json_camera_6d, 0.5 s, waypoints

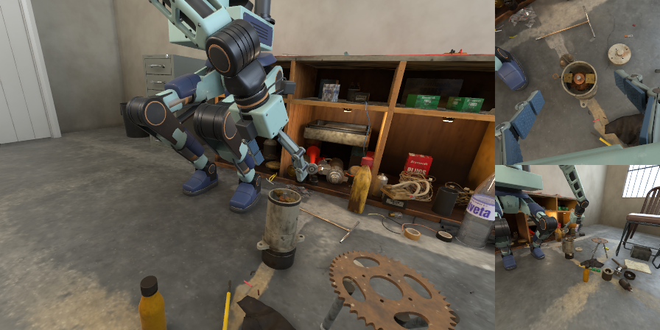R 75 5 546, 35 69 64, 69 27 -67, 118. Camera 477, 5 -94 -34
{"arm": {"position": [0.075, 0.005, 0.546], "rotation": [0.634, -0.674, 0.378, 0.689, 0.272, -0.671], "gripper": 0.118}}

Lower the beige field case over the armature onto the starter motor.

{"arm": {"position": [0.072, -0.009, 0.538], "rotation": [0.637, -0.674, 0.374, 0.689, 0.281, -0.668], "gripper": 0.121}}
